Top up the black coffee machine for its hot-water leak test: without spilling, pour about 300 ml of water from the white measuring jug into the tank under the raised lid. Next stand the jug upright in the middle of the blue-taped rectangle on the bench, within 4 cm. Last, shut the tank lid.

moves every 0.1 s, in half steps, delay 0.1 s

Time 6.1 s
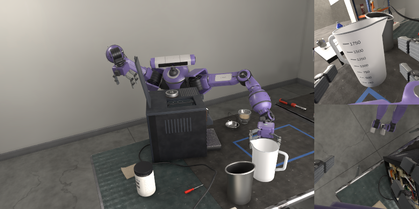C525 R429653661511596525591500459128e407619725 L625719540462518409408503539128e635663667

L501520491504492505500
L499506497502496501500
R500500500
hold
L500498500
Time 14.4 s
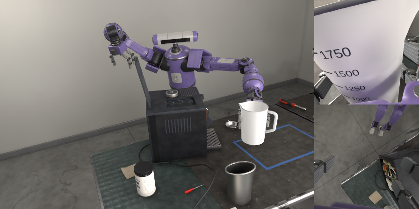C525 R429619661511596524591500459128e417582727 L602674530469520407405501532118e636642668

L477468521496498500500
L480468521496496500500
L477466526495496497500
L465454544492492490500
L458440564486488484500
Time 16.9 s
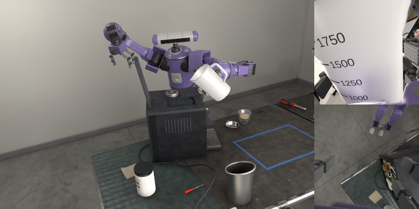C525 R429618661511596524591500459128e417581727 L562638589504499400429570496118e641649673

L499494502499500497500
hold
L501496503500500496500
hold
L499496502500500493500
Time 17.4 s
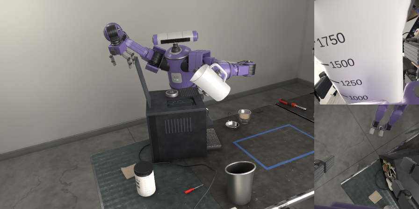C525 R429619661511596524591500459128e417582727 L562638589504499400430571496118e641649673

L499498502499502490500
L499498502497502489500
L497498505496504488500
L494498506495504485500
L490498505495506485500
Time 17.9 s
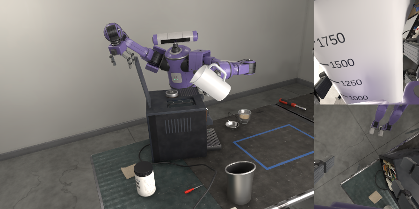C525 R429619661511596524591500459128e417582727 L562638589502496400435576496118e642646675

L481498505495506485500
L476498504493506484500
L476500504494504482500
L479500503494504482500
L485498502496502483500
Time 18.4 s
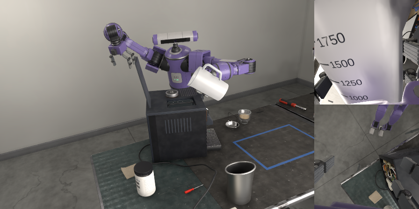C525 R429619661511596524591500459128e417582727 L557639590496491400446584495118e641645674

L492498502499500483500
L496498502499500483500
L496496502498500485500
L496496502497500486500
L496494502497500486500
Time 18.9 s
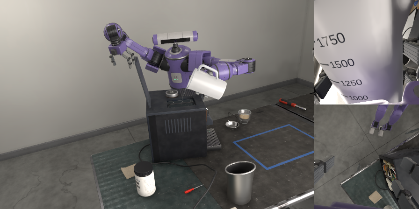C525 R429619661511596524591500459128e417582727 L555640590494489401459591493118e640643673

L497494501497500489500
L497494501498500492500
hold
L499496502500500496500
hold
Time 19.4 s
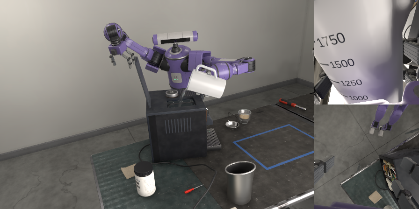C525 R429619661511596524591500459128e417582727 L554639590493488401466594491118e640642673

hold
hold
hold
hold
hold
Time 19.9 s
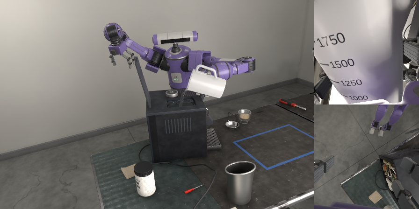C525 R429619661511596524591500459128e417582727 L554639590493488401467594491118e640641673

hold
hold
hold
hold
hold
